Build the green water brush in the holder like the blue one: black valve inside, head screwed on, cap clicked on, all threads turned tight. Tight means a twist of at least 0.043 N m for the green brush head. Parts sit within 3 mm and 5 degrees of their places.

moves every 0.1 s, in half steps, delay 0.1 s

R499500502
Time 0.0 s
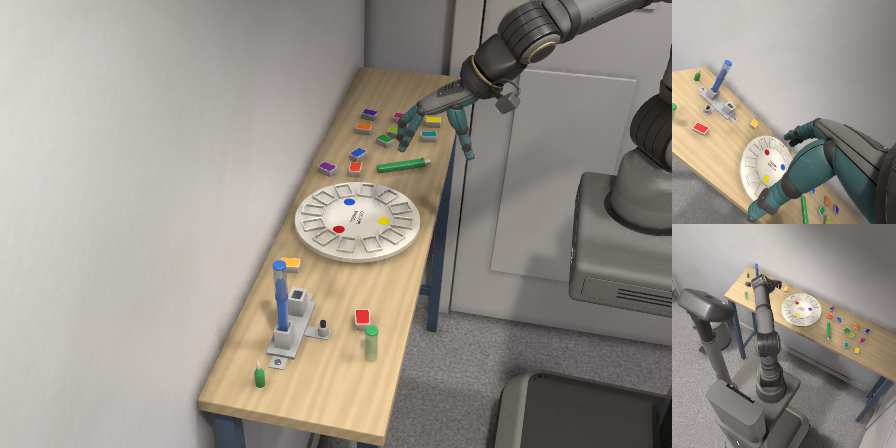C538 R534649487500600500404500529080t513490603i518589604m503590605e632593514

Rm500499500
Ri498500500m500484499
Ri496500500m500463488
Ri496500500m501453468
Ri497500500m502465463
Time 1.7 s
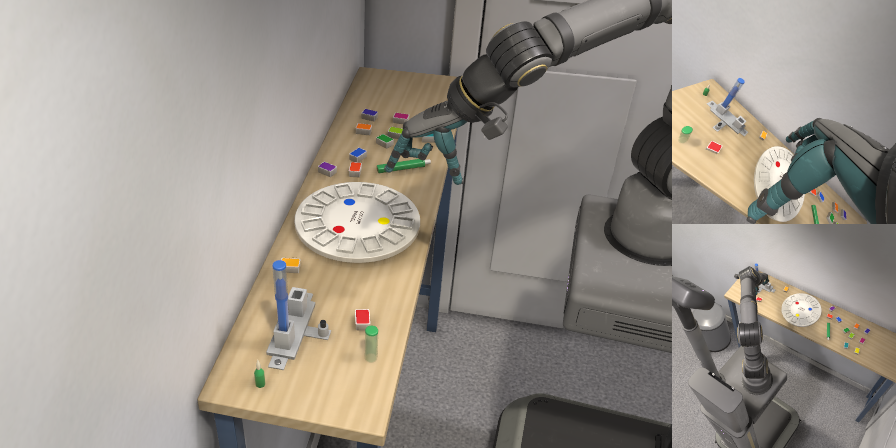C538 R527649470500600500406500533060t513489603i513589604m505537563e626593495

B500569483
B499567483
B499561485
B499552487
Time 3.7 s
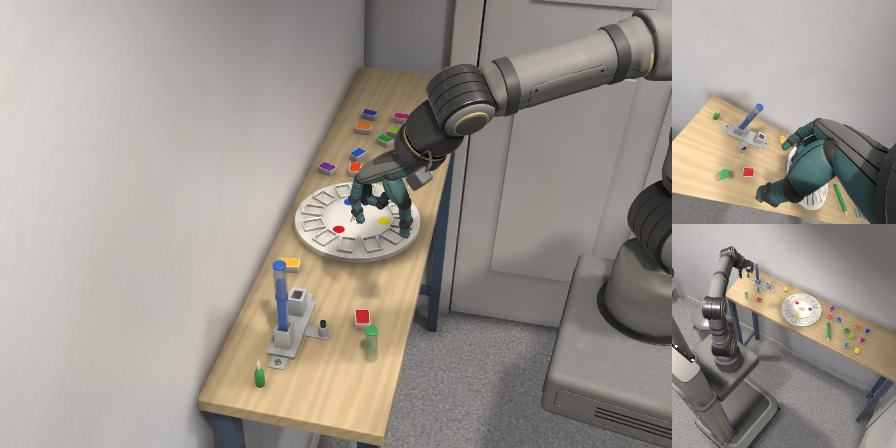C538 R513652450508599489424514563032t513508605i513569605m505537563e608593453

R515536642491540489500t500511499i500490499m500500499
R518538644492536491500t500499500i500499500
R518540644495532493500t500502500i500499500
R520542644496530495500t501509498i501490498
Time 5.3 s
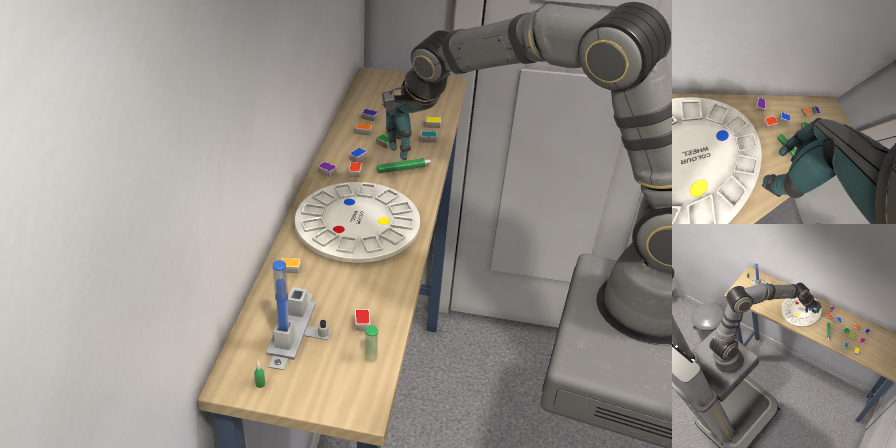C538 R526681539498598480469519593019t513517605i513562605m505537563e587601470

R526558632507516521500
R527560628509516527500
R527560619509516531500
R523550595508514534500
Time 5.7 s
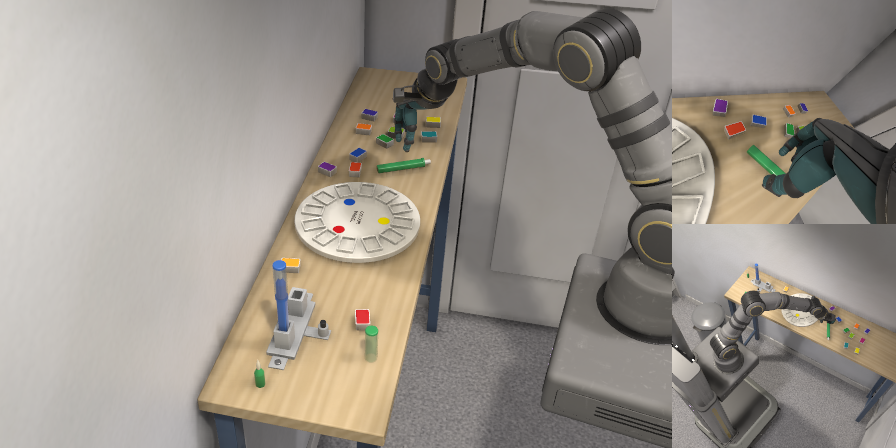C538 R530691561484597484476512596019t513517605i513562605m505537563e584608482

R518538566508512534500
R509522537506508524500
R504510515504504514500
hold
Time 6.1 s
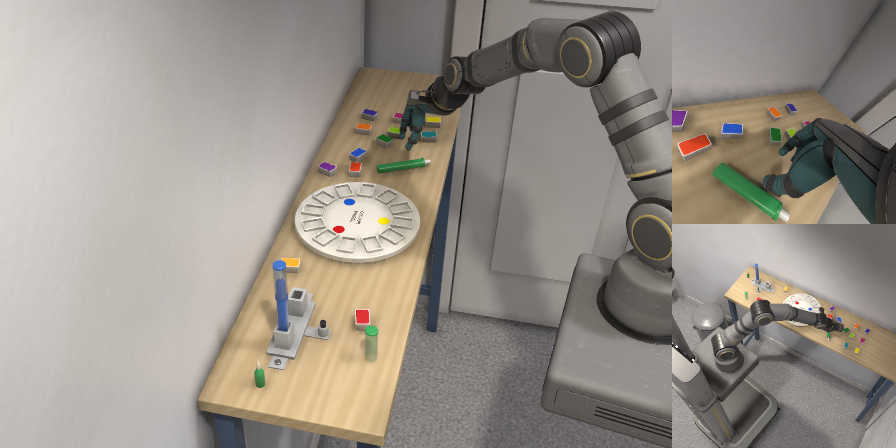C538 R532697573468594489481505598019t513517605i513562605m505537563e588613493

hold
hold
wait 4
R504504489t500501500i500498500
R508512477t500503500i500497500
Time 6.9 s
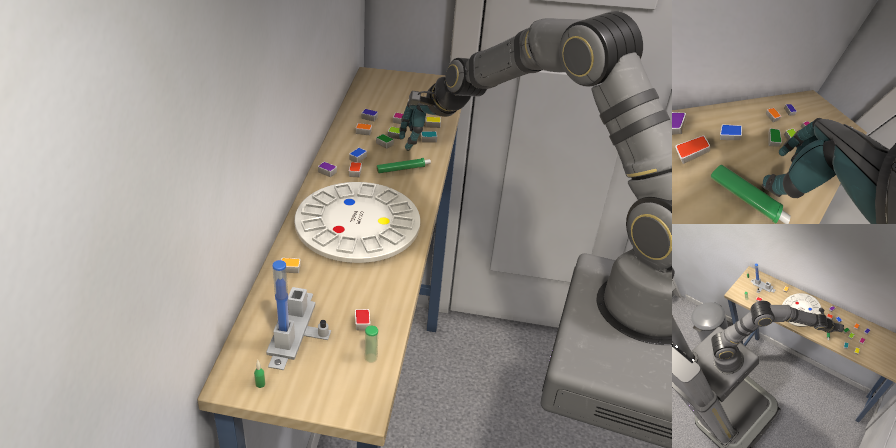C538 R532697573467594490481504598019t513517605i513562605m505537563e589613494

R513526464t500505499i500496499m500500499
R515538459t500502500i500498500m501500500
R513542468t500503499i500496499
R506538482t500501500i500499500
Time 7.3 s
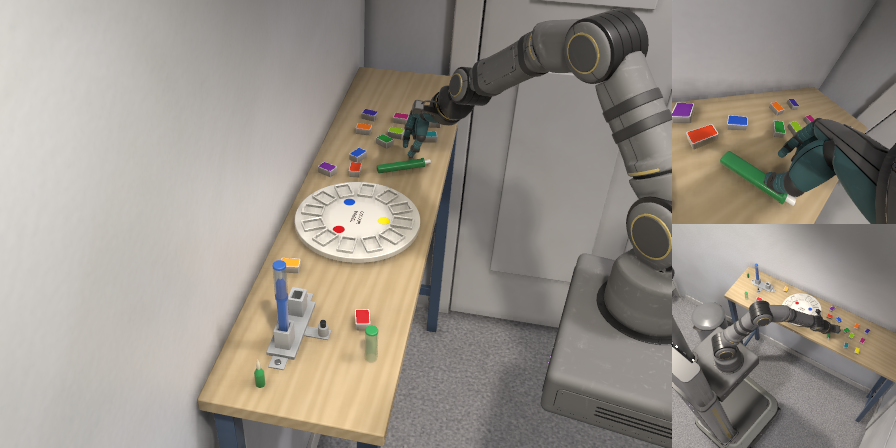C538 R534700568467594490482504598014t513521604i513558605m505537562e591611493

R502524495t500503500i500496500
R500514500500498500500m499500500
R500504500t500503500i500496500
R500500500500500500500t500503500i500496500
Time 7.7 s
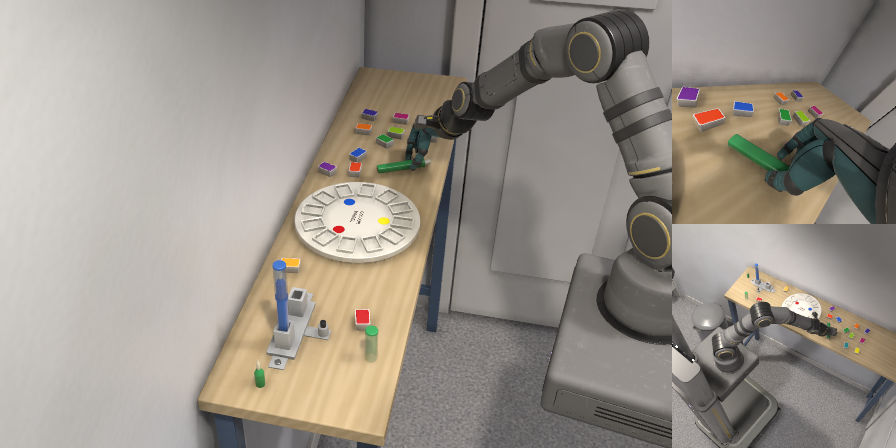C538 R535705566467594490481504598010t513523604i513555605m506537562e591612494

Rt500503500i500496500
Rt500503500i501496500
Rt500502499i500497499
Rt500506498i501494498m500500498
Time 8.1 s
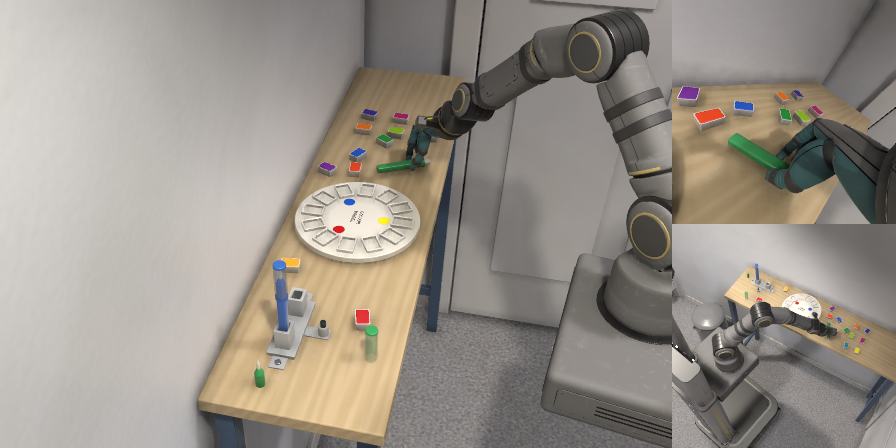C538 R535705566467594490481504598006t513525604i513552606m505536562e591612494

Rm500500497
Rt500507498i501494498
R500492500502498499500t501506499m500500497
R499478498502496499500
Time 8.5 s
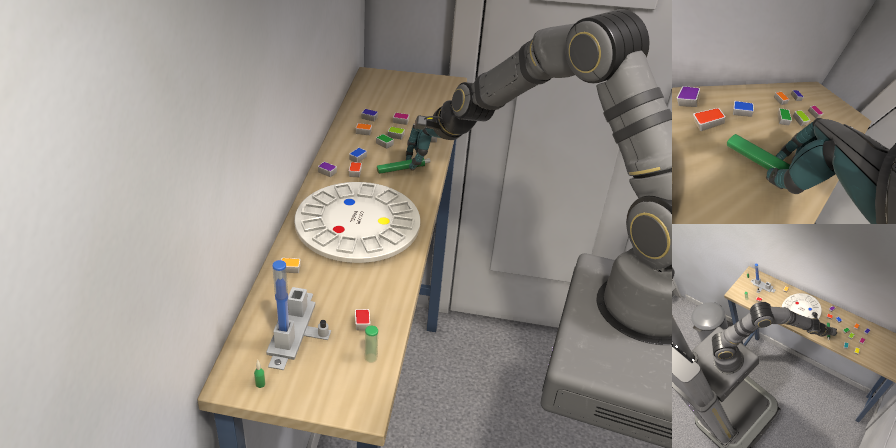C538 R535705566467594490481504598005t513526604i513551605m505537560e591612494

R496466495506486499500m500500497
R493460490513474499500
R488462483519464498500
R485464476523458499500m500500498
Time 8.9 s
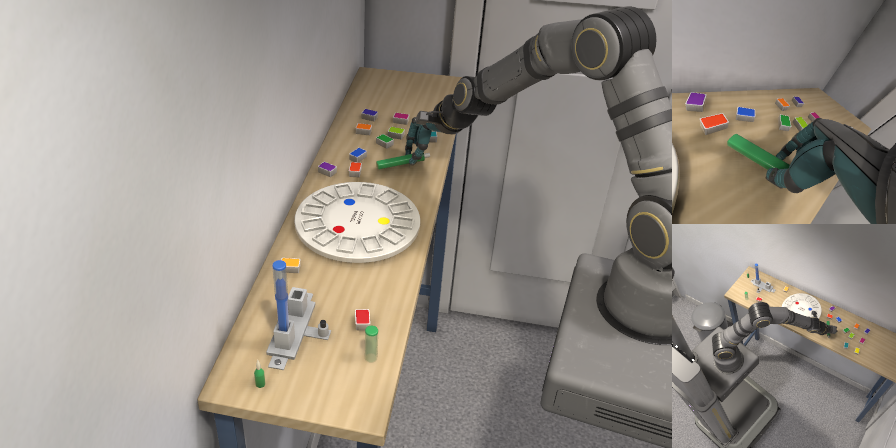C538 R534701565468594490475501597006t513525604i513551605m505537557e594610493

R480466469524456501500
R477466462524456501500
R474466455523456503500
R468464446523456503500
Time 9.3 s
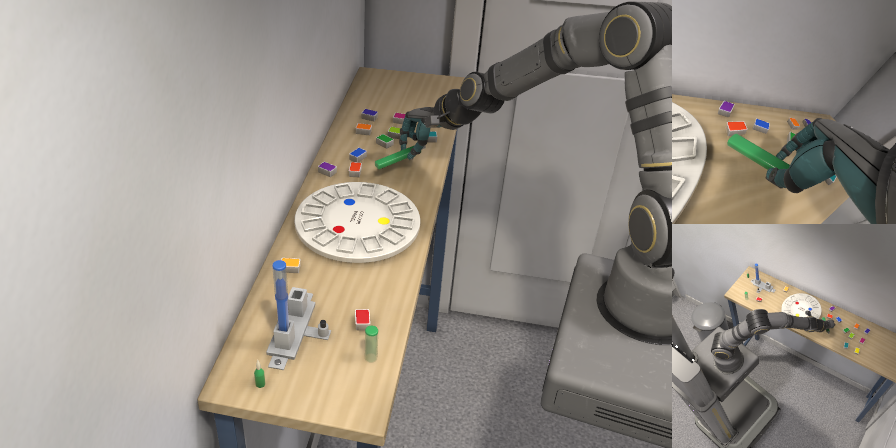C538 R532696561470595496452489587006t513525604i513551605m505537555e604608495

R465464439524456505500
R463464433526456504500
R460466428527458506500
R459466424527458506500
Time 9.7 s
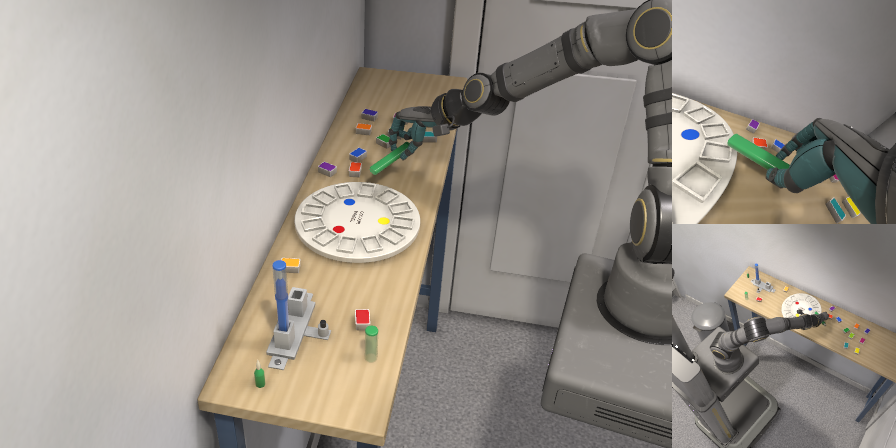C538 R527690551469595502433477570006t513525604i513551605m505537555e613608495

R457468420525458509500
R456470417525458509500
R456470412527458508500
R454472409528460510500
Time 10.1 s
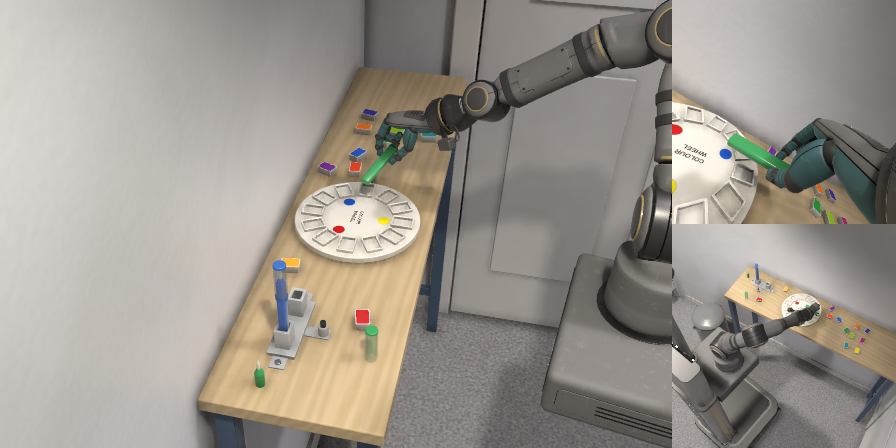C538 R520684539464593508420464548006t513525604i513551605m505537555e619609496

R453474407530460509500
R453476407528460510500
R455478404530462509500
R455480404531462511500
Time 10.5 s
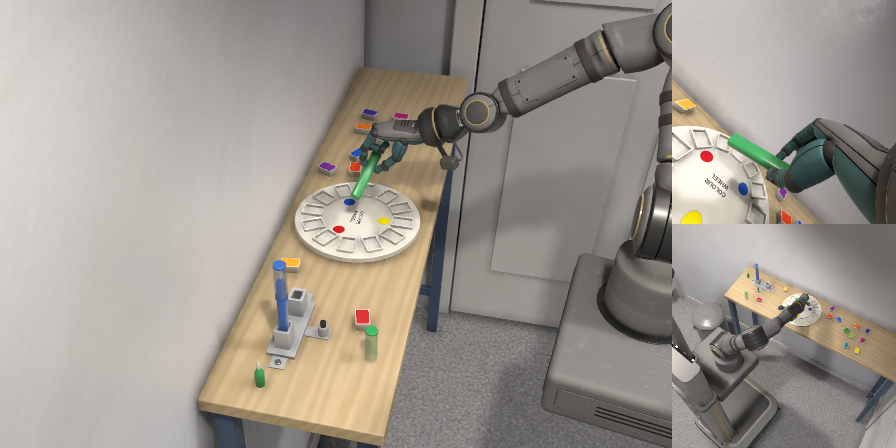C538 R512680524457589515414455522006t513525604i513551605m505537555e621610497

R456482403533464510500
R457486405533464510500
R460488406533464510500
R461490408533464512500e470504506
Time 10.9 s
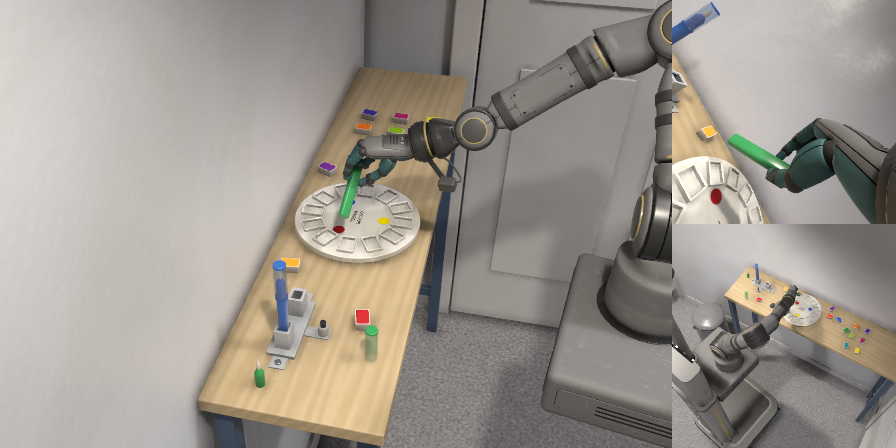C538 R504676508448583521415448494006t513525604i513551605m505537555e617609497

R462492412535464511500e467504505
R464494415535466511500e461502501
R463496420536468508500e459498496
R466498421536468508500e457496492
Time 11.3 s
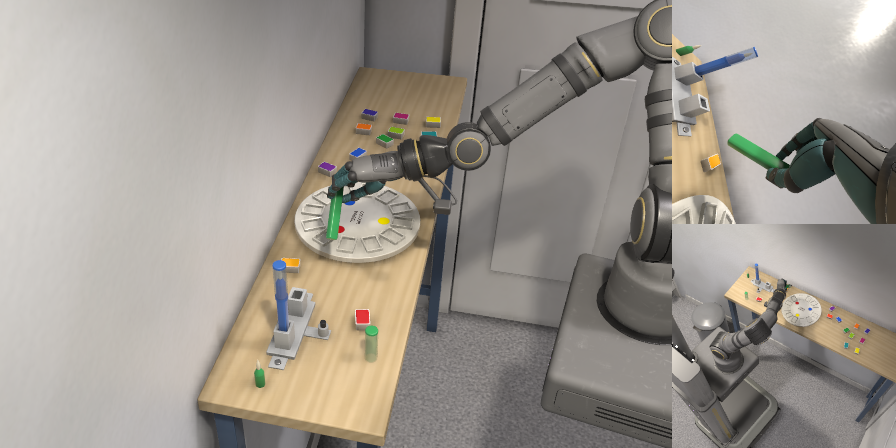C538 R498675493439575525422447467006t513525604i513551605m505537555e612609497

R468500425538468508500e457498490
R470500430538468508500
R472502436538470508500
R474504439538470508500
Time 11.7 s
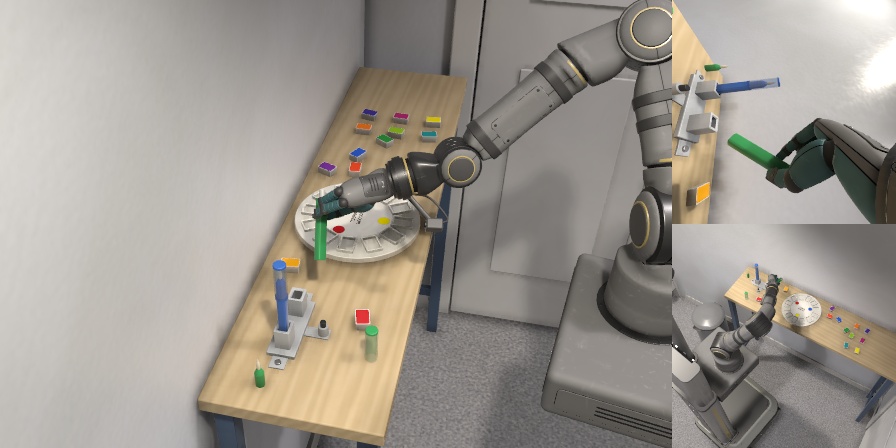C538 R492674480431566529432454443006t513525604i513551605m505537555e605609495

R476506445538470508500
R479508450540470507500
R481510456539470505500
R482510462541472504500
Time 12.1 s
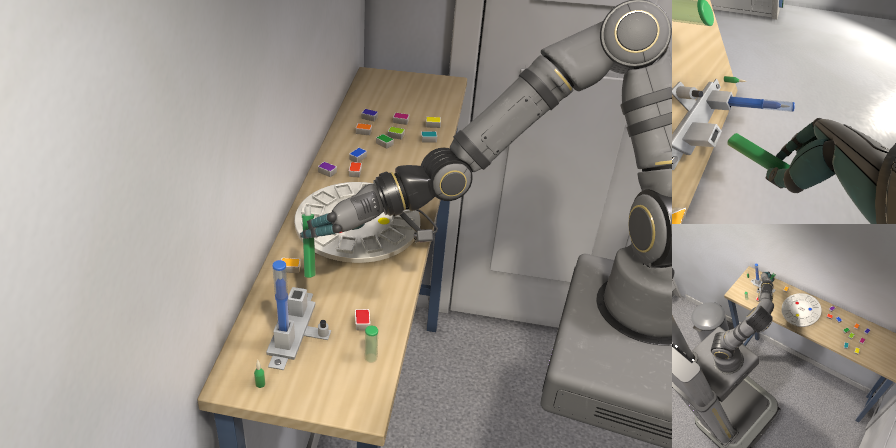C538 R487675471423556530446466423006t513525604i513551605m505537555e598609494

R483510470541472504500
R486510478540472502500
R488512483538474503500
R491510489536476502500
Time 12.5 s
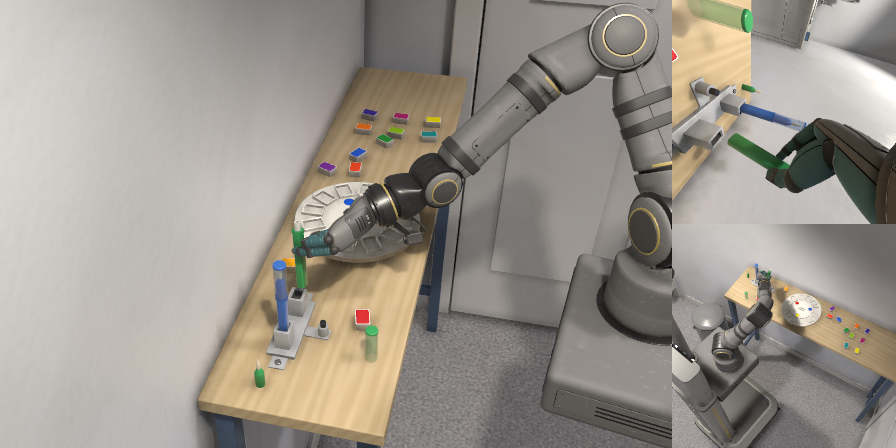C538 R484676465417547529460485409006t513525604i513551605m505537555e594610493

R494508492527482502500
R497504497515490500500
hold
hold
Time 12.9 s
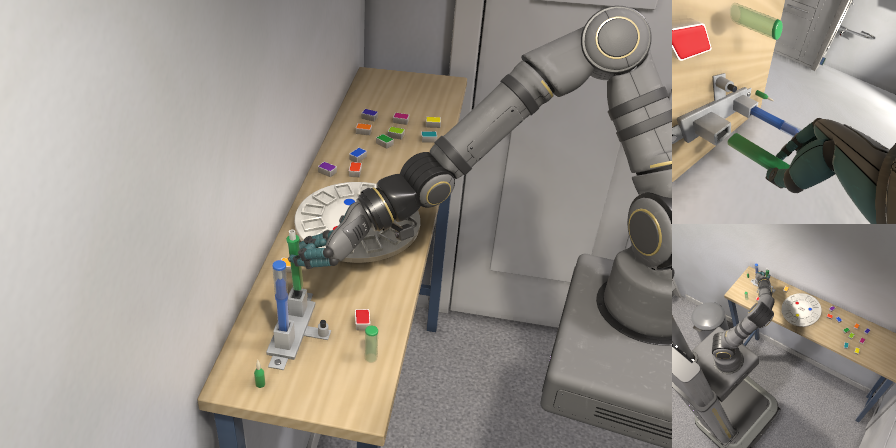C538 R483678463413542527471501404006t513525604i513551605m505537555e592611493

hold
R501500502500500500500
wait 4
R497508499501500497500
R497516499503500497500
R497524499
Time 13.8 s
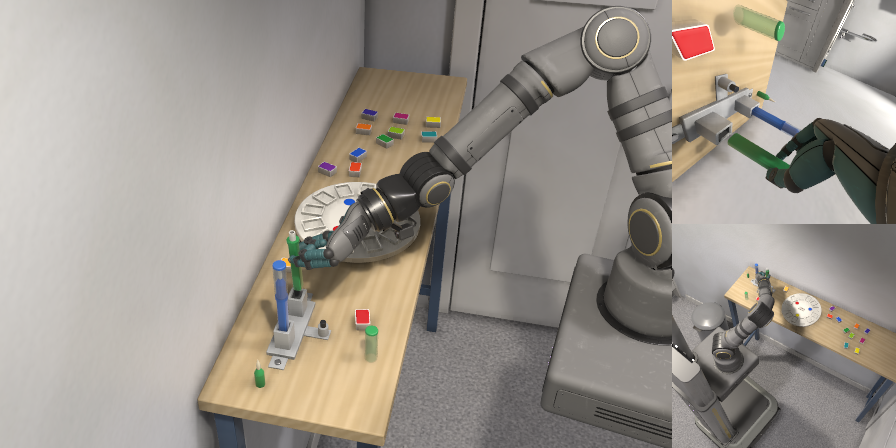C538 R483678463413542527471502404006t513525604i513551605m505537555e592611493

R500528500
R500536500
R500544500
R501544502
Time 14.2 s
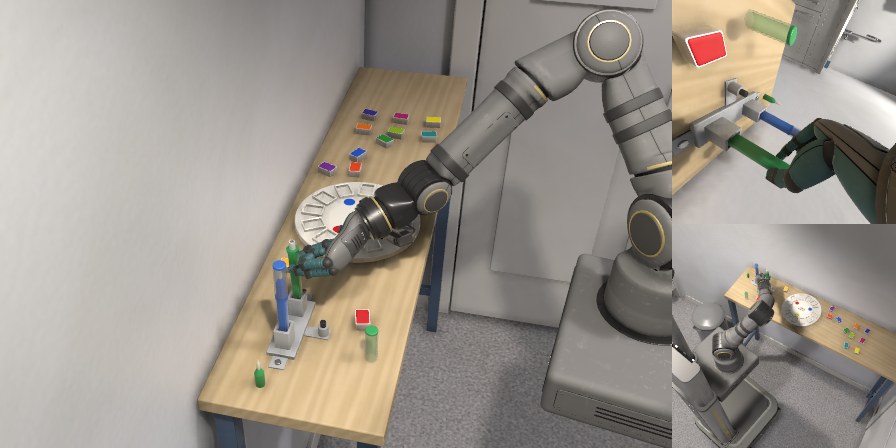C538 R483683463414543527471503404006t513525604i513551605m505537555e590612493

R501538502
R501522502
hold
R500502500
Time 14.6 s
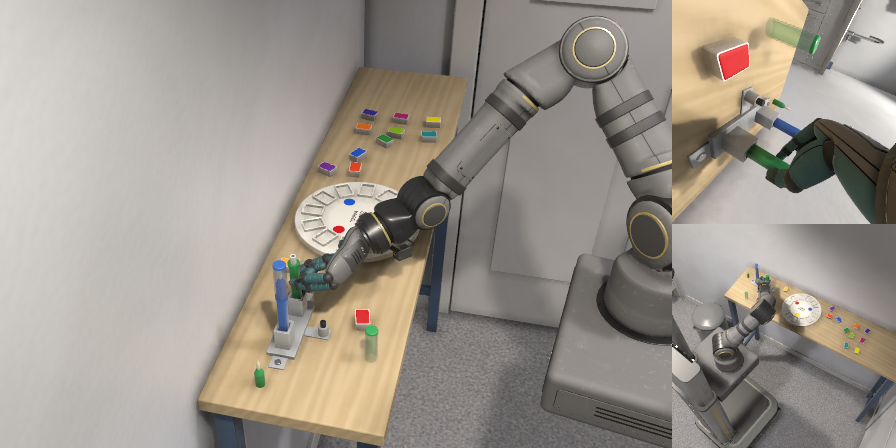C538 R483689463414543527471503404006t513525604i513551605m505537555e586614493

hold
hold
R500500500499498498500t500504499i500498499
Rt501500500i500499500
Rt500499500i500501500
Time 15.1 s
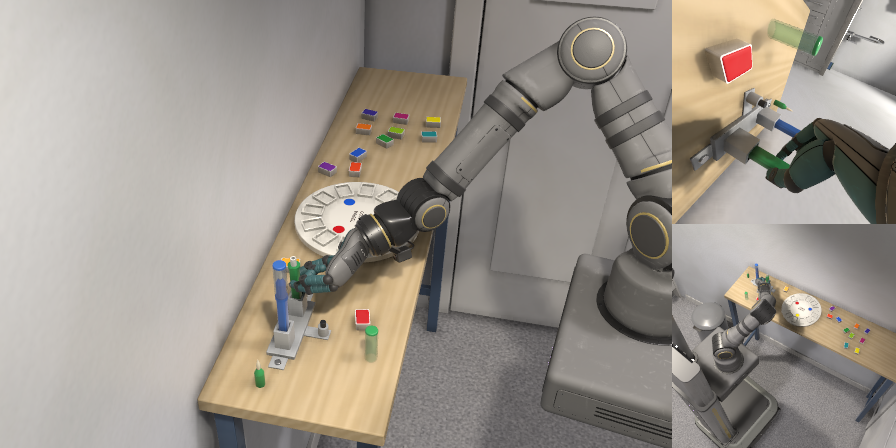C538 R483690463414543527472503404006t513525604i513552605m505537555e586615493

R503498501500500500500t500498500i500501500
R513492499t500498500i500502500
R525486493500502500500t500501500i500499500
R538480488494504492500t500501500i500501500m500500501e532468482
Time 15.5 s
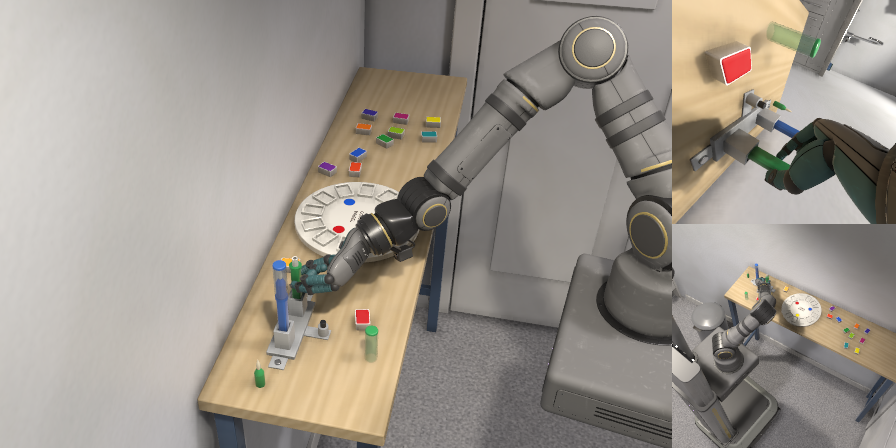C538 R484689463414543526472503404009t513523604i513553605m505537555e586614494

R546482480490508482500m500500504e536464478
R550490474484512472500
R551502467480516467500i500501500m500500503
R545518459476518465500m500501503
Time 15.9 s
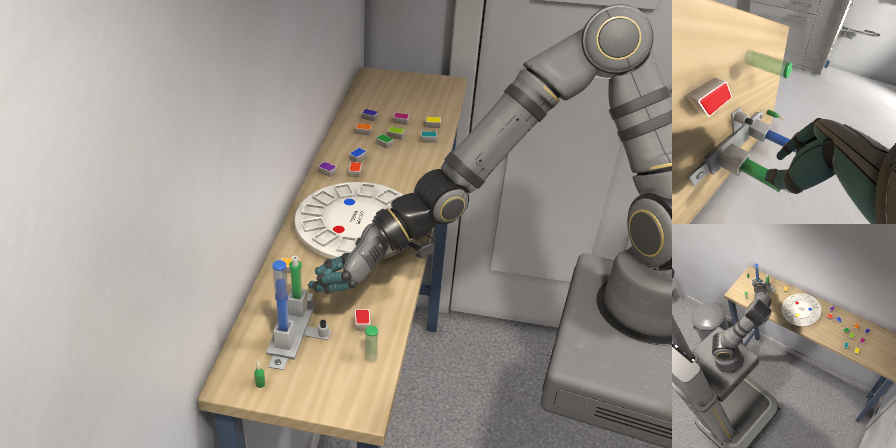C538 R491687459420553528468501405008t513524604i513554605m505537558e592609490

R538532456477518466500m500500502
R519538463477514471500m500500502
R505538476480512478500m500500502
R495526489486508487500
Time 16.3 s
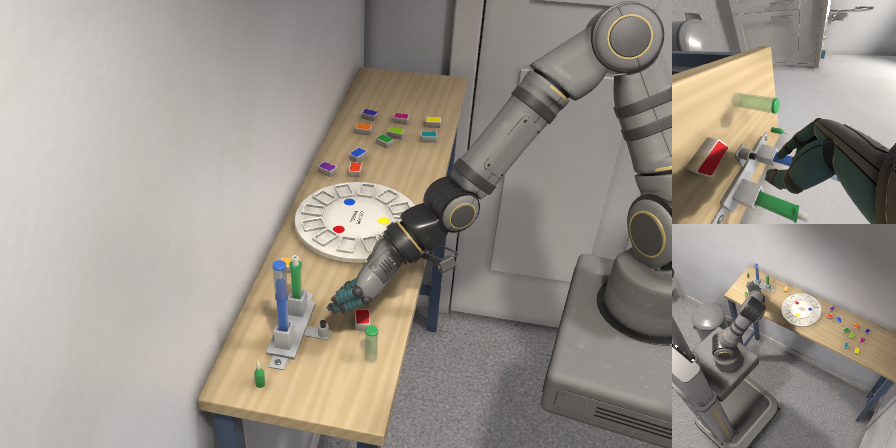C538 R497692452434570527458495409009t513524604i513555605m505537561e592605485

R496514495
hold
hold
hold
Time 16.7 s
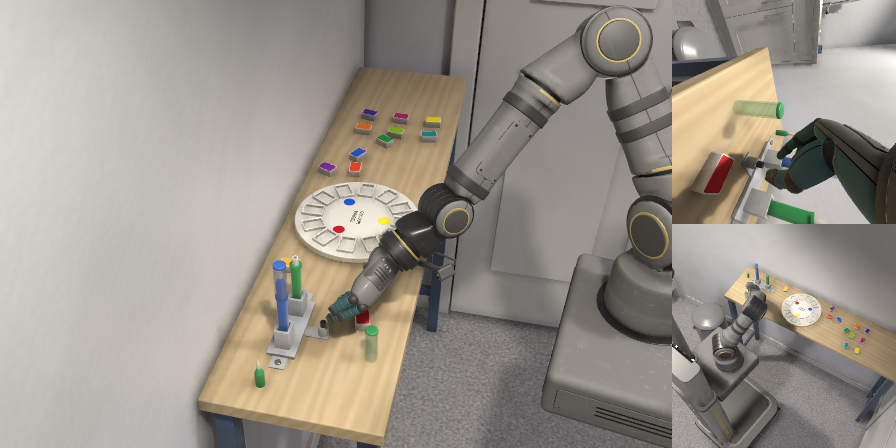C538 R497695451438574525456493411009t513524604i513555605m505537562e589607486

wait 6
R499498503
hold
hold
hold
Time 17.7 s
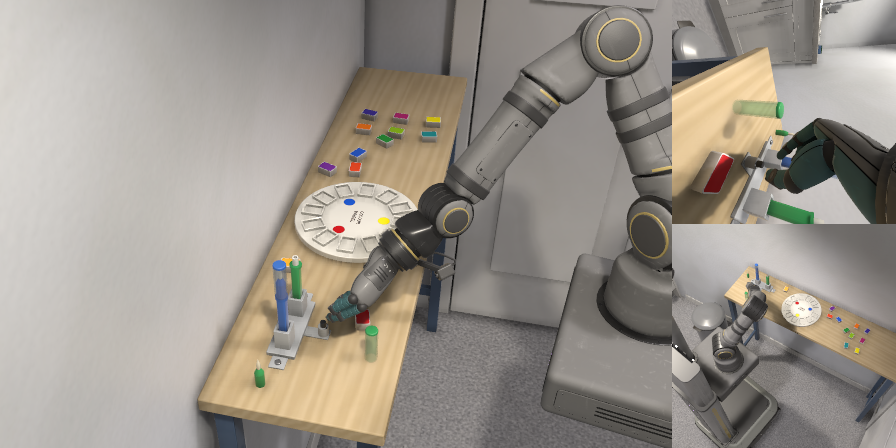C538 R497695452438574525456493411009t513524604i513555605m505537562e589607486

R497506499
R492514497t500504499i500497499m500500499
R484526498t499501500i499499500m500500501
R478534501t500503500i500498500m500499500
R477532503t500502500i500498500m500500498
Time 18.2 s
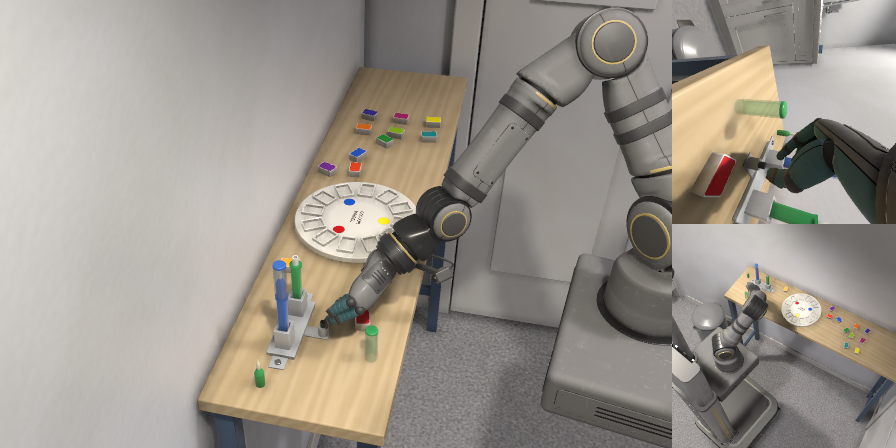C538 R496697451438574525456493411006t513526604i513553605m505537562e587608486

R481526506t500501500i500499500m500500501
R489514505500498500500t500503500i500497500m500500501
R495504504500496500500i500497500
R499500503t499504500i500496500
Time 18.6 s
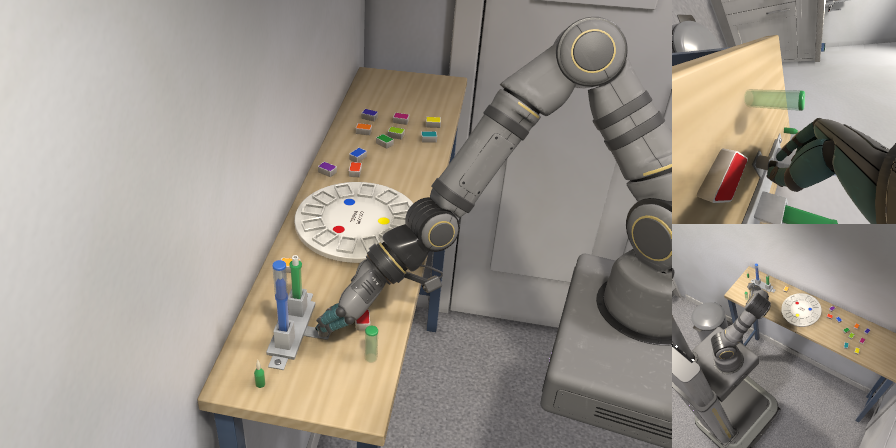C538 R492702452438574525456493411003t513528604i513552605m505536562e582612487

Rt499504500i500496500
R500500500500502500500t500499500i500499500
Rt501503499i501497499m500500499
Rm500500498
